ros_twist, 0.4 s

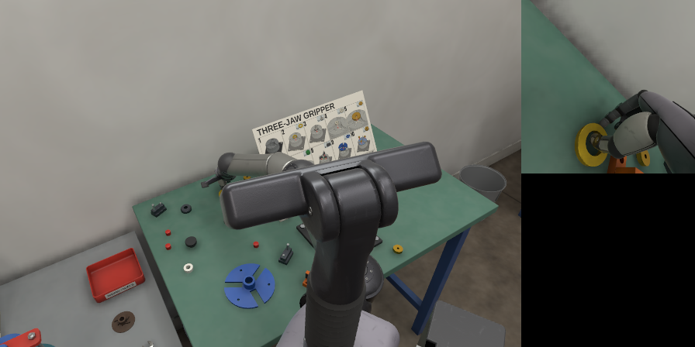R 612 -489 863, 0 0 -100, 77 -64 0, 6, tips 13 26 104, 13 52 106, 5 37 62, -9 34 55. Base. Camera -16 245 1721, 42 -65 -64, -86 -50 -5

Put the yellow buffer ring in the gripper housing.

twist: {linear: {x: 0.000, y: 0.000, z: 0.000}, angular: {x: 0.00, y: 0.00, z: 0.00}}
gripper: {position: 0.000}
thumb: {thumb_x: 0.000, thumb_y: 0.010, thumb_z: 0.000}
index: {index_x: 0.002, index_y: -0.012, index_z: -0.002}
middle: {middle_x: 0.000, middle_y: 0.000, middle_z: 0.000}
ring: {ring_x: 0.000, ring_y: 0.000, ring_z: 0.000}
cmd_vel: {linear: {x: 0.000, y: 0.000}, angular: {z: 0.000}}
